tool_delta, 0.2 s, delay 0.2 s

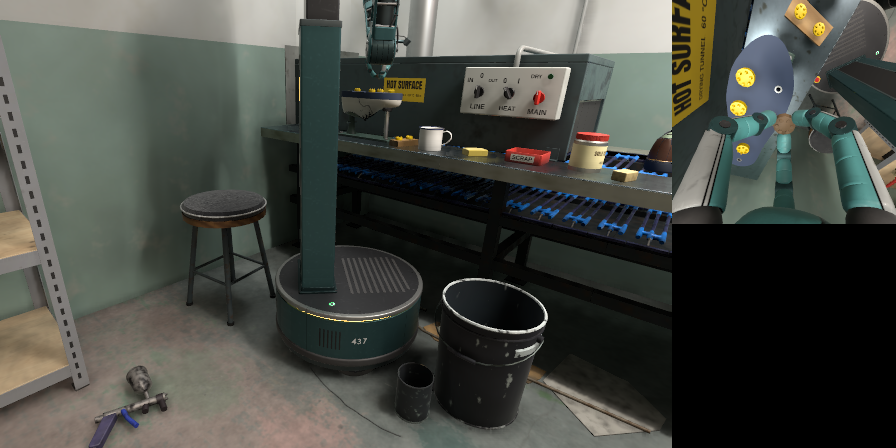R 167 -25 1586, -5 100 2, -76 -3 -65, 22, tips 0 -19 152, 17 10 151, -17 10 152. Base. Camera 910, 1 35 94, 100 -3 0

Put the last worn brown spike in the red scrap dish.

R615494518501497541485t500506497i492495496m509494495 B500500500
